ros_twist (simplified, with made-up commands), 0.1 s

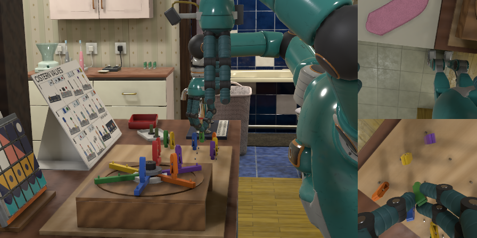R 382 -434 98, -1 0 -100, 72 70 0, 0, tips 0 -9 145, 12 11 147, -12 5 146. L 344 296 324, 0 0 -100, 0 -100 0, 126, tips 0 75 145, 12 -74 147, -12 -74 147. Base. Camera 353 1223 466, 6 -98 -20, -100 -6 -2

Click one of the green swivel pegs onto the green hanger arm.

right_twist: {linear: {x: 0.000, y: 0.000, z: 0.000}, angular: {x: 0.00, y: 0.00, z: 0.00}}
right_gripper: {position: 0.000}
right_thumb: {thumb_x: 0.000, thumb_y: 0.000, thumb_z: 0.000}
right_index: {index_x: 0.000, index_y: 0.000, index_z: 0.000}
right_middle: {middle_x: 0.000, middle_y: 0.000, middle_z: 0.000}
left_twist: {linear: {x: 0.000, y: 0.000, z: 0.000}, angular: {x: 0.00, y: 0.00, z: 0.00}}
left_gripper: {position: 0.126}
left_thumb: {thumb_x: 0.000, thumb_y: 0.000, thumb_z: 0.000}
left_index: {index_x: 0.000, index_y: 0.000, index_z: 0.000}
left_middle: {middle_x: 0.000, middle_y: 0.000, middle_z: 0.000}
cmd_vel: {linear: {x: 0.000, y: 0.000}, angular: {z: 0.00}}
